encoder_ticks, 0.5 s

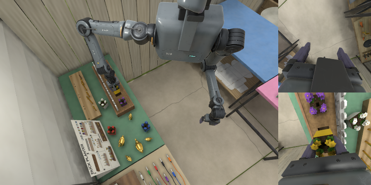R joints 62 98 -126 118 -28 -22 -122, 134 -479 954, -1 0 -100, 62 -78 0, 56. L joints -21 -4 13 108 -8 -86 -5, 300 300 897, 0 0 -100, 0 -100 0, 94. Torso joints 643. Base. Camera 730 -94 2117, -45 -13 -89, -17 98 -6
2754,3161,610,3395,1725,1802,655,56,1813,1997,2194,3274,1954,1064,1988,94,643,0,0,2048

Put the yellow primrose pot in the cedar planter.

2692,3083,592,3333,1817,1808,656,46,1813,1998,2193,3271,1954,1066,1988,94,644,0,0,2048
